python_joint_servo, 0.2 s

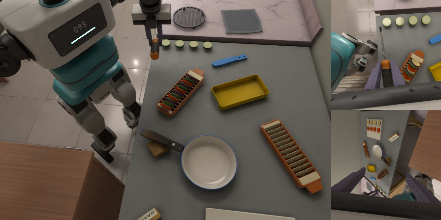R joints 14 109 29 79 -39 105 -114, 350 -417 465, 39 56 -73, -62 -43 -66, 128. L joints 144 48 -119 132 -52 87 21, 273 211 203, -10 11 -99, 77 64 0, 26. Torso joints 386. Base. Camera 758 -242 798, -36 35 -86, 75 66 -4
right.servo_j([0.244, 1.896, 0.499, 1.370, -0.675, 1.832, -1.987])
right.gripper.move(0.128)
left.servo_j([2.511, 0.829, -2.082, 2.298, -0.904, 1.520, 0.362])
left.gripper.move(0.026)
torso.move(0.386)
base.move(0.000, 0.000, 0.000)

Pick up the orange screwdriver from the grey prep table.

right.servo_j([0.406, 1.752, 0.357, 1.359, -0.663, 1.792, -1.714])
left.servo_j([2.509, 0.828, -2.084, 2.298, -0.906, 1.519, 0.362])
left.gripper.move(0.000)
